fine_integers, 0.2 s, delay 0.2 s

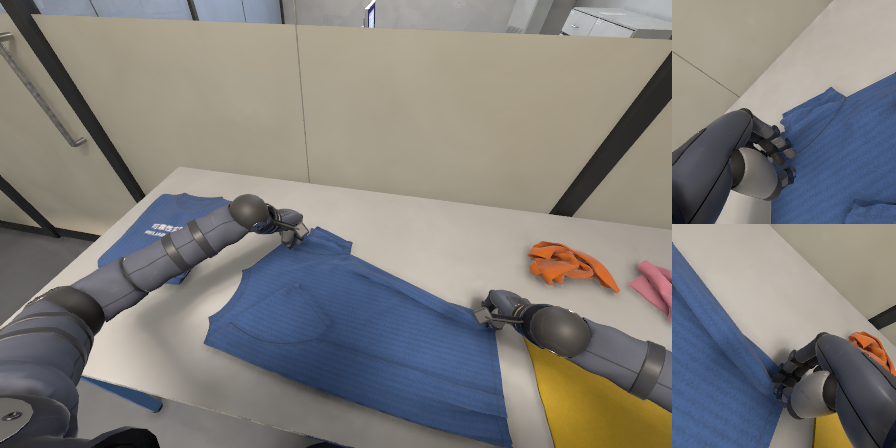R 484 -269 847, 0 0 -100, 100 1 0, 0, tips 15 45 121, 21 58 126, 4 56 125, -12 51 122, -28 53 109. L 570 225 912, 1 0 -100, -98 18 -1, 7, tips 14 -37 123, 23 -60 127, 4 -58 126, -13 -57 121, -28 -59 110. Base. Head 12 45. Camera 130 17 1457, 69 15 -71, 21 -98 0
48418,-26881,84666,22095,22302,12,0,1524,4538,12142,2127,5756,12575,426,5559,12457,-1227,5093,12205,-2791,5299,10917,56987,22501,91164,-20104,24088,-108,677,1399,-3713,12305,2291,-5956,12664,402,-5823,12557,-1285,-5720,12121,-2813,-5885,10957,0,0,0,2101,7839

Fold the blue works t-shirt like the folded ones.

48939,-26555,84879,22103,22305,11,0,1891,6818,10944,1996,3870,11787,430,4828,12137,-1227,5168,12203,-2777,5340,10918,60267,21927,90292,-19586,24544,-80,2677,1466,-2630,12461,2131,-6714,12619,399,-6679,12559,-1287,-6746,12127,-2788,-6846,10957,-3,0,1,2106,7838
